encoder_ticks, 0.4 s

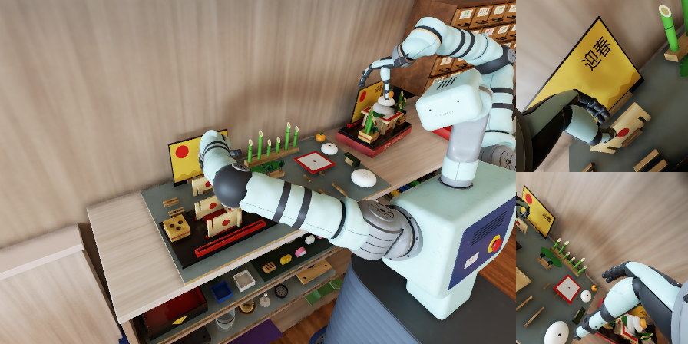R joints 149 66 -81 108 -113 113 -142, 430 -88 1209, 0 0 -100, 100 0 0, 81, tips 13 -10 103, 18 89 104, 3 90 105. L joints 105 77 -103 82 -105 45 -156, 666 366 899, 2 0 -100, -100 0 -2, 18, tips 13 -24 105, 20 -55 106, 6 -55 105. Torso joints 162. Base. Camera -137 696 1584, 65 -44 -62, -53 -85 5
3740,2795,1129,3278,763,3337,430,81,13,-10,103,18,89,104,3,90,105,3246,2921,874,2981,849,2555,275,18,13,-24,105,20,-55,106,6,-55,105,162,0,0,2048

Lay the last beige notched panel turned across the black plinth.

3740,2795,1130,3278,763,3337,430,81,13,-10,103,18,89,104,3,90,105,3210,2907,873,2975,828,2517,312,18,13,-23,104,20,-55,106,6,-56,105,162,0,0,2048
